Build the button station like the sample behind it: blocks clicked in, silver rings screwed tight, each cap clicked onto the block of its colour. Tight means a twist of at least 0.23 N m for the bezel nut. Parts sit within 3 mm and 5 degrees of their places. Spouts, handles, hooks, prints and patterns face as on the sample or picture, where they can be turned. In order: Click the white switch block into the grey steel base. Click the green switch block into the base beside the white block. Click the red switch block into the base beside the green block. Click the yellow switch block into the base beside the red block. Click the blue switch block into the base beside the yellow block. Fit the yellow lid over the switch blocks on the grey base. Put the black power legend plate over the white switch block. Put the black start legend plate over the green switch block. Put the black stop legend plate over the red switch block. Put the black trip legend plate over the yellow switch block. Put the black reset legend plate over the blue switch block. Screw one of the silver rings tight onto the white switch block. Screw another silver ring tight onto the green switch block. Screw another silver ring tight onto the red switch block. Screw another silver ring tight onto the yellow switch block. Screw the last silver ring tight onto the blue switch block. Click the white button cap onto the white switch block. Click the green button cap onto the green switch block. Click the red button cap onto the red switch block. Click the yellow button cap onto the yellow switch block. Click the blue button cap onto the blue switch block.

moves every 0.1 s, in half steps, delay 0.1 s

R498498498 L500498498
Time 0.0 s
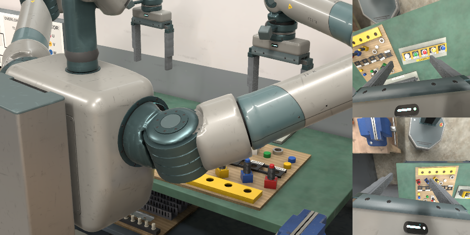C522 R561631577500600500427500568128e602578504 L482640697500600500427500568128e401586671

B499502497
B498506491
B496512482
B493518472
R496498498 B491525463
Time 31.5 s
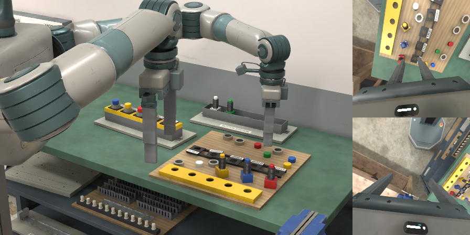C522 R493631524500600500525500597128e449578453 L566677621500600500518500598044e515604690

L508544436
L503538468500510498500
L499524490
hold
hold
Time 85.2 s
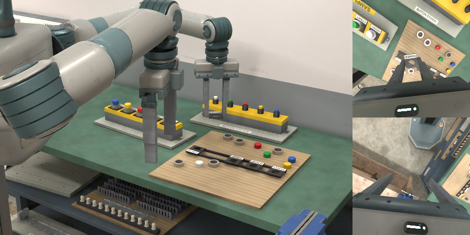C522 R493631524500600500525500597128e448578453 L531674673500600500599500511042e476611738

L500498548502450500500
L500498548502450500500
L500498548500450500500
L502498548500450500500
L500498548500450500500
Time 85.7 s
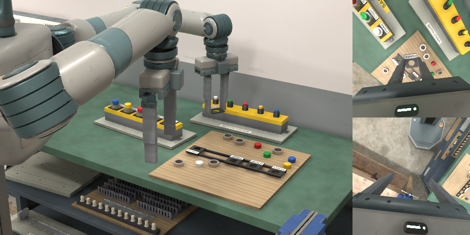C522 R493631524500600500525500597128e448578453 L531674683500600500589500546042e470611742

L502496548502450498500
L500496548502450498500
L500498548500450500500
L500498548500450500500
L500498548500450500500
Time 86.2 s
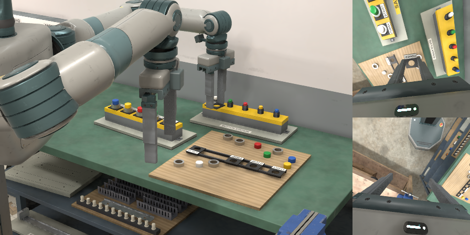C522 R493631524500600500525500597128e448578453 L532674693500600500567500575042e464612745

L502498548500452500500
L502498548500450500500
L500498548502450500500
L500496548502450498500
L500496548502450498500
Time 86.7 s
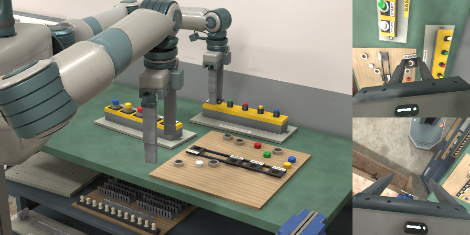C522 R493631524500600500525500597128e448578453 L532674705500600500532500595042e458612747

L502496548500450498500
L500498548500450500500
L500498548500452500500
L500498548500450500500
L500496548500450500500
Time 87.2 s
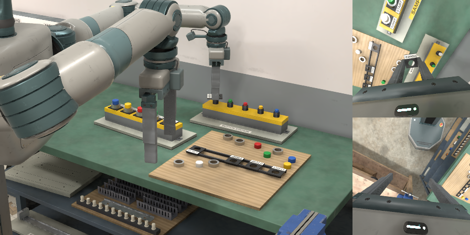C522 R493631524500600500525500597128e448578453 L533674714500600500500500600042e455612749

L502496548500450500500
L502496548502450500500
L502498548502450500500
L500498548502450498500
L500498548500450498500
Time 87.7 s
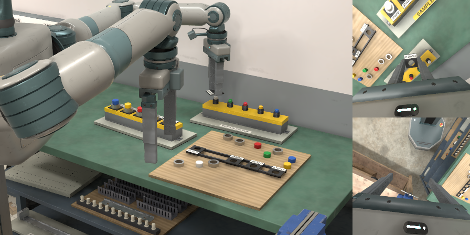C522 R493631524500600500525500597128e448578453 L534674726500600500461500592042e452612750

L500498548500450498500
L500498548500450500500
L500502548500450500500
L500510548500452500500
L500522546502454500500
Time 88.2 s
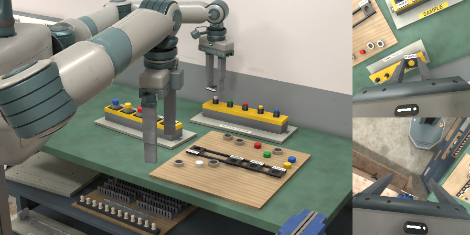C522 R493631524500600500525500597128e448578453 L534674736500600500431500572042e450612751

L500534542502458500500
L499542528502470500500
L499542516500482498500
L497528506
hold
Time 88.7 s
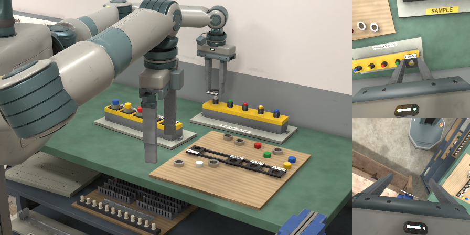C522 R493631524500600500525500597128e448578453 L534681743500600500416500555042e450613751

L498502498500500500500
L498498498
hold
hold
L498508498
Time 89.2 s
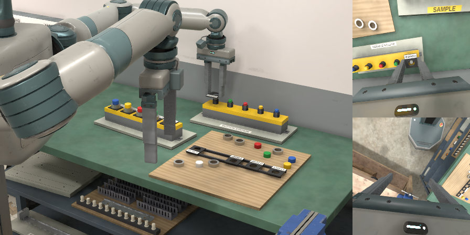C522 R493631524500600500525500597128e448578453 L534683743500600500416500553042e449613751

L498518498
L498524498
L496524498
L496522498
L496520498
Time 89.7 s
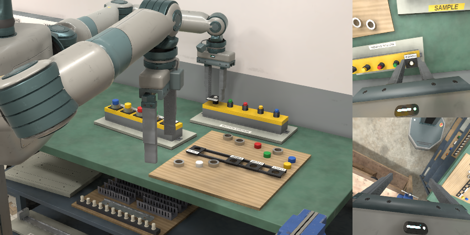C522 R493631524500600500525500597128e448578453 L534687743500600500416500554042e450613751

L498518500
L498516500
hold
hold
hold
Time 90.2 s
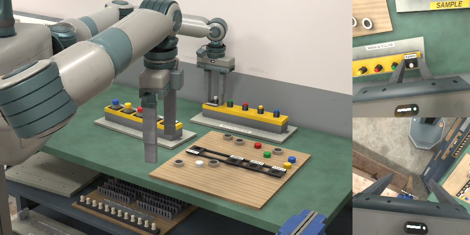C522 R493631524500600500525500597128e448578453 L534691743500600500416500554042e450613751

L498498498
hold
hold
L498498498500500500510
L498498498500500500505
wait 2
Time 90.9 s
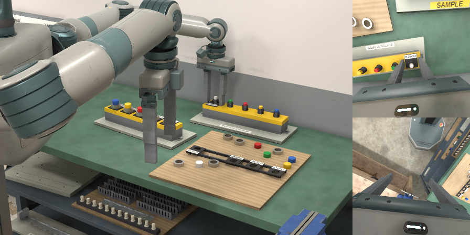C522 R493631524500600500525500597128e448578453 L534691743500600500416500554047e450613751

L498488500
L498472500
L501448492
L504422478
L513416451
L526426418
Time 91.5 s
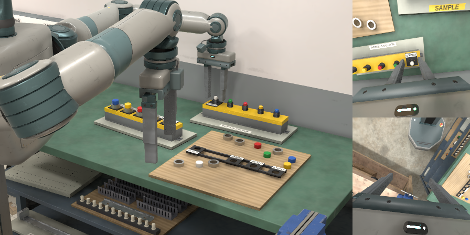C522 R493631524500600500525500597128e448578453 L535683741500600500416500554047e451613750

L534448391500500500506
L542466377
L542480371
L542490369
L542494367e586502456
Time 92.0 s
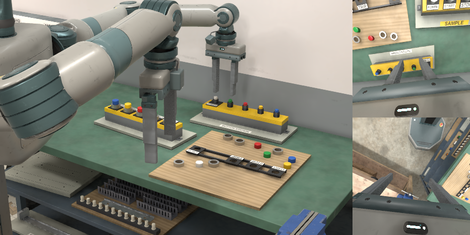C522 R493631524500600500525500597128e448578453 L543674719500600500416500554053e464614745

L543496365e587502450
L543496365e590500444
L542498367
L544496368
L544498368
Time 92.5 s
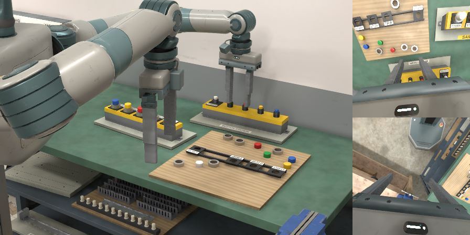C522 R493631524500600500525500597128e448578453 L552674694500600500416500554053e478614736

L542498367
L542498367
L542498367e585498409
L542500367
L542506367
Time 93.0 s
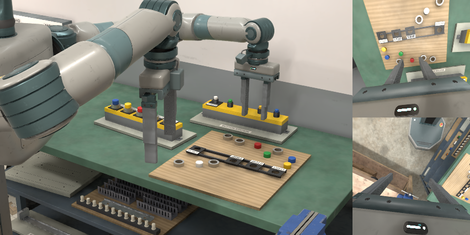C522 R493631524500600500525500597128e448578453 L561674667500600500416500554053e496615720

L542518369
L540536375
L537558385
L531578406
L520592434
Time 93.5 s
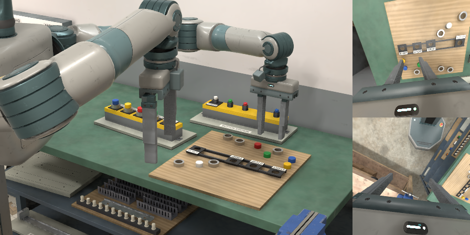C522 R493631524500600500525500597128e448577453 L571681638499600500416499553053e512619696

L512590461e516542457
L504572480e508532475
L501546492
hold
hold
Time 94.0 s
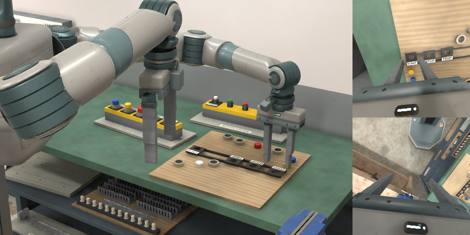C522 R493631524500600500525500597128e448577453 L574696631500600500416500554053e513625691

L498500500
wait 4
L498498502
hold
hold
hold
L498508502
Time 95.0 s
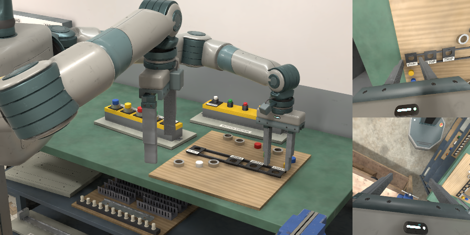C522 R493631524500600500525500597128e448578453 L574697631500600500416500554053e513625692

L496520502
L496526502
L498524502
L498514500
hold
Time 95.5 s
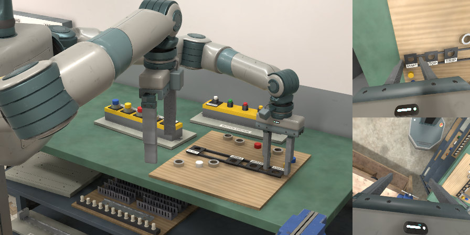C522 R493631524500600500525500597128e448578453 L574701631500600500416500554053e513627692

hold
L498498500500500500460
L498498500500500500460
L498498500500500500490
L498498500500500500490
L498498500500500500490
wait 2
L498478500
